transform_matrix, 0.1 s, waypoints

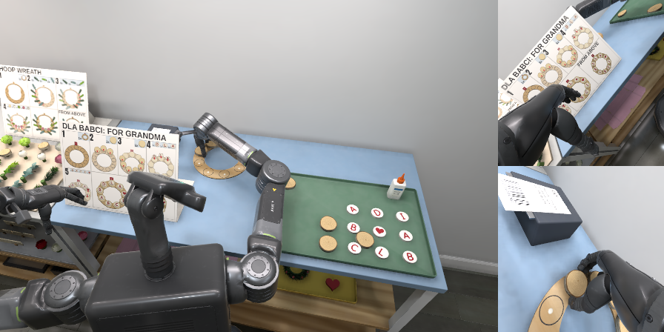R 725 -68 20, 0 0 -100, 97 22 0, 58, tips 15 10 124, 23 83 125, 6 83 125, -10 40 63, -21 39 57. L 340 310 146, 3 -3 -100, -79 61 -4, 96, tips 15 12 123, 21 -106 124, 4 -106 125, -13 -107 122, -28 -104 102. Base. Camera -246 -168 880, 70 -7 -71, -11 -99 -1
right matrix: -0.224 0.975 0.001 0.725 0.975 0.224 0.002 -0.068 0.001 0.001 -1.000 0.020; gripper: 0.058; thumb: 0.015 0.010 0.124; index: 0.023 0.083 0.125; middle: 0.006 0.083 0.125; ring: -0.010 0.040 0.063; little: -0.021 0.039 0.057
left matrix: -0.606 -0.795 0.030 0.340 -0.795 0.606 -0.031 0.310 0.006 -0.043 -0.999 0.146; gripper: 0.096; thumb: 0.015 0.012 0.123; index: 0.021 -0.106 0.124; middle: 0.004 -0.106 0.125; ring: -0.013 -0.107 0.122; little: -0.028 -0.104 0.102
base: 0.000 0.000 0.000

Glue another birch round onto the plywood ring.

right matrix: -0.224 0.975 0.001 0.724 0.975 0.224 0.001 -0.069 0.001 0.001 -1.000 0.022; index: 0.023 0.082 0.125; ring: -0.010 0.040 0.064; little: -0.021 0.040 0.057
left matrix: -0.606 -0.795 0.033 0.340 -0.796 0.605 -0.033 0.310 0.006 -0.047 -0.999 0.146
base: 0.001 -0.001 0.000
